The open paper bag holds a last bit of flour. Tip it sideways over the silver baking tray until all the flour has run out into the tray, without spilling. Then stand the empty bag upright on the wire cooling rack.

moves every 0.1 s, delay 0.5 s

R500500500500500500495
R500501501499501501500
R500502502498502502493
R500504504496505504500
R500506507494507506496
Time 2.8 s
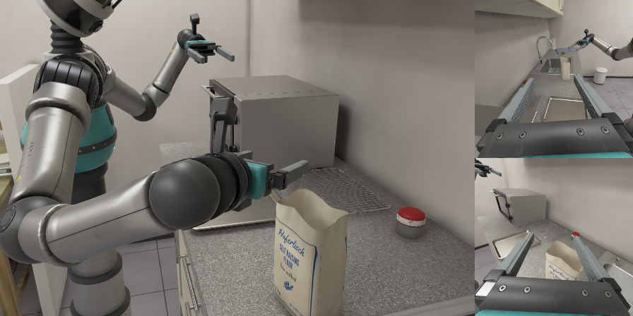C520 R515550391546519587588500453080e431565367 L487525529545517412411501455080e421571572

R500508509492509508500
R500509510491510510495
R500509511491511510500
R499509511491511510496
R498509511491511510500
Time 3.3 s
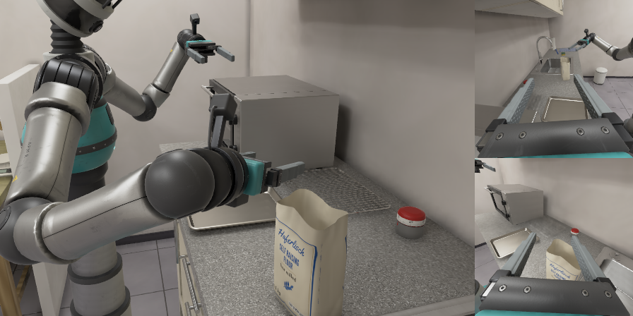C520 R515552393551527582585503447067e428566366 L487525529545517412411501455080e421571572

R499509511491511510495
R499509510491511510500
R499509509490510510496
R499509507490510510500
R499508506491511510496
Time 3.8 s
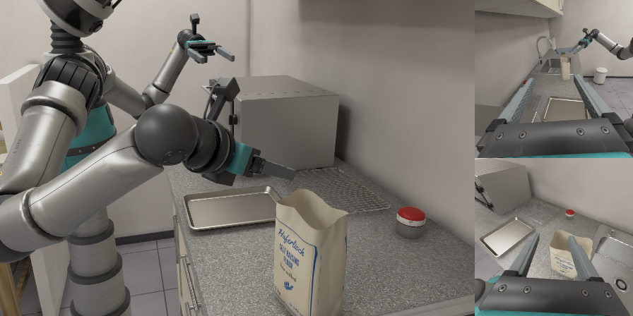C520 R514557398558550564571506430058e422563365 L487525529545517412411501455080e421571572

R500507504492511509500
R500507502492510508495
R500505501493508507500
R500503501495505505500
R501502500498503503500
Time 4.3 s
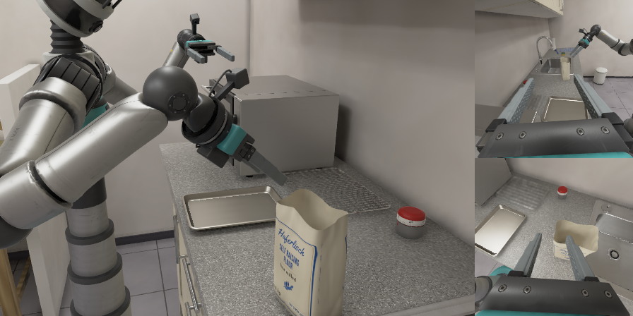C520 R514562403558570541555504416045e424555361 L487525529545517412411501455080e421571572

hold
hold
hold
R503507501
R507514503500499500500
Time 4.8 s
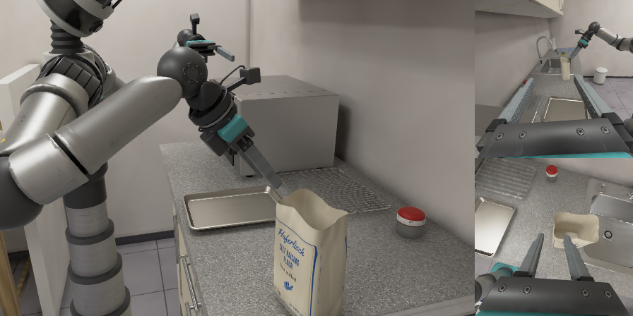C520 R514564403554580526543500410040e429548359 L487525529545517412411501455080e421571572

R512522505
R517526507500499500491
R518527508
R516525508500500500480
R514521507
R513518506500500499493
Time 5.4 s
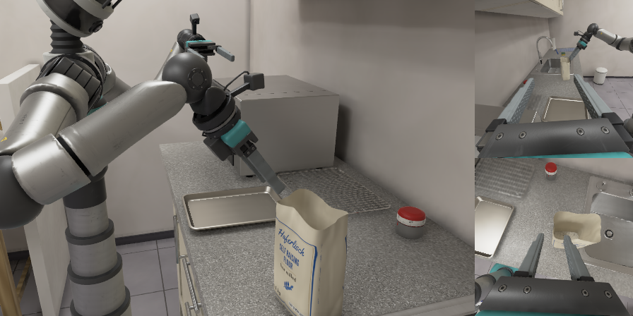C520 R516568404554580526544500410040e430547359 L487525529545517412411501455080e421571572

R509513504
R506508502
R502504501
hold
hold
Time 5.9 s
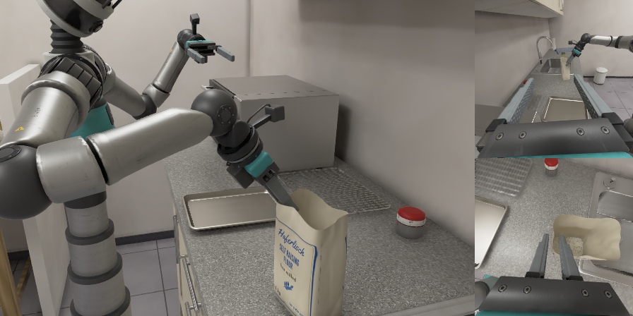C520 R525582409554580527544500410015e435543359 L487525529545517412411501455080e421571572

R500500500
R500500500500500500495
hold
R500500500500500500496
hold
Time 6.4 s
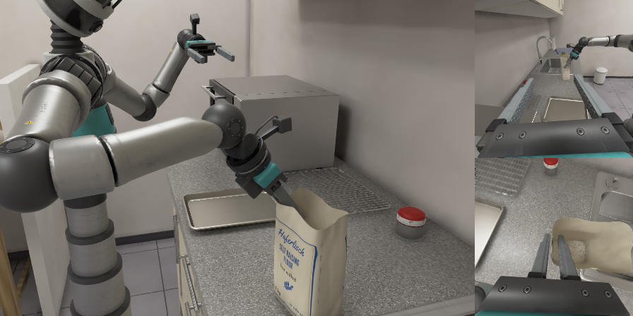C520 R527585409554580527544500410015e436542359 L487525529545517412411501455080e421571572

R500500500500500500497
hold
R500499501
R500494501
R500486500
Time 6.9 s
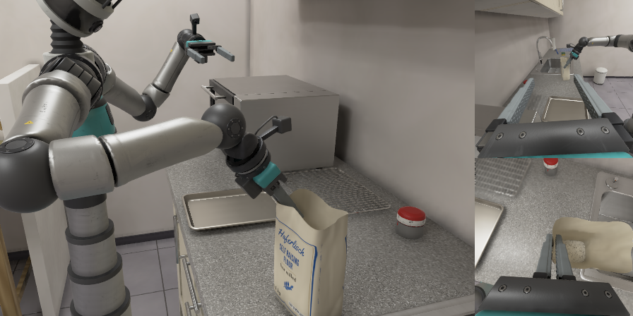C520 R527585409554580527544500410006e436542359 L487525529545517412411501455080e421571572

R500477500
R500473500
R500482501
hold
R500499500
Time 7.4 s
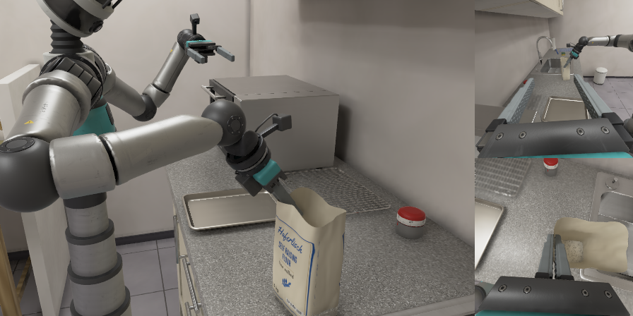C520 R527582409554580527544500410003e437542359 L487525529545517412411501455080e421571572

Re499496499
hold
hold
hold
hold
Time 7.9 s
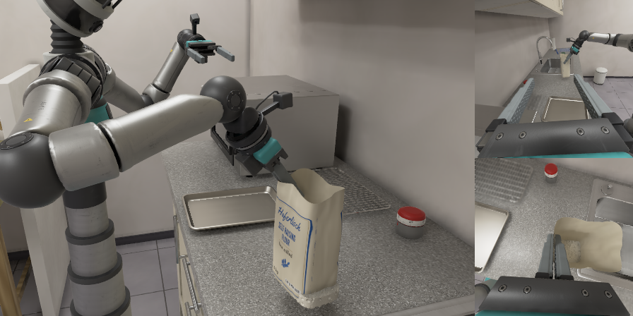C520 R527574409554580527544500410002e438541359 L487525529545517412411501455080e421571572

R500500500499500500500
hold
R499500500500500500500
R494497505503499502500
R488492511506498504500
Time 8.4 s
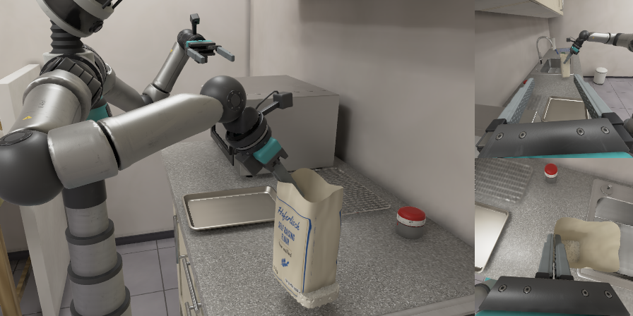C520 R527575409554580527544500410002e438540359 L487525529545517412411501455080e421571572

R481487519510497507500
R476483525514496509500
R474481528516496510500
R474482528516496510500
R475486529516496509500
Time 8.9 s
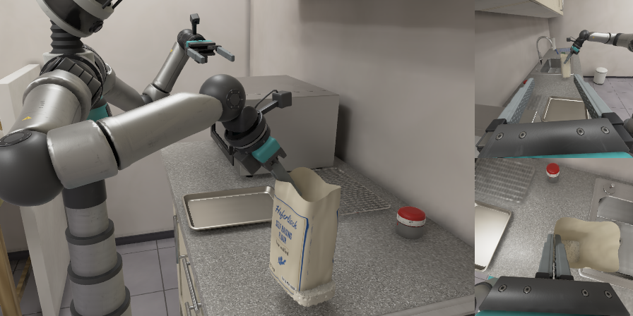C520 R524573412551580531545505411002e437540359 L487525529545517412411501455080e421571572

R477489529517496509500
R478493529517496509500
R479495528517496508500
R480498528517497508500e492508500
R481500529517497509500
